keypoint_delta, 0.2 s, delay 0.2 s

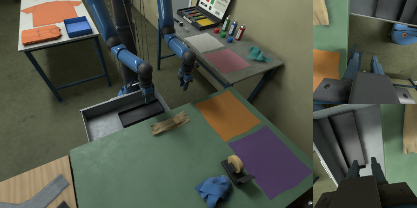R -47 750 638, 0 100 0, 43 0 -90, 32. L 188 751 748, 0 100 0, -42 0 91, 33. Base. Camera 1007, 1 78 63, 100 -2 0

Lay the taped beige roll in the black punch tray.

R500502497501499501501500501 L500502497501499501501499501 B548485501
